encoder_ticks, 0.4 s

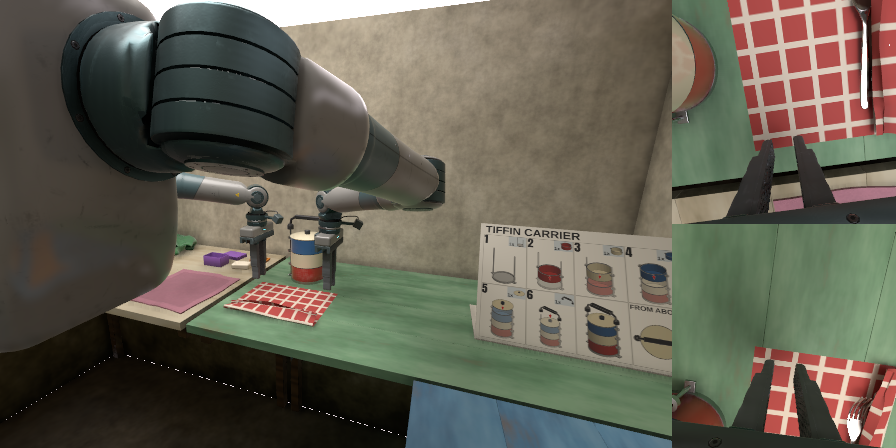R joints 77 23 -94 77 80 -78 -34, 683 -128 52, 0 0 -100, -100 3 0, 25. L joints 75 22 -91 75 -102 80 -37, 688 120 53, 0 0 -100, -100 2 0, 25. Torso joints 745. Base. Camera -157 -401 437, 93 28 -22, 29 -96 2
2924,2314,973,2921,2963,1163,1665,25,2905,2297,1011,2900,891,2961,1624,25,745,0,0,2048

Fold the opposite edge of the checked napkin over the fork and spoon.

2903,2282,975,2831,2962,1184,1609,25,2887,2262,1009,2805,889,2936,1568,25,745,0,0,2048
